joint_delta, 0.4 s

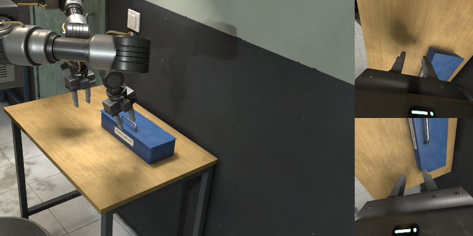R joints 104 55 -121 135 -63 -27 68, 438 -326 181, 34 4 -94, 93 10 34, 44. L joints 94 -11 -109 104 -73 -5 120, 391 -48 142, 9 1 -100, 99 10 9, 43. Torso joints 809. Base. Camera -240 -1473 934, 55 69 -48, 81 -57 10

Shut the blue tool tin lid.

done
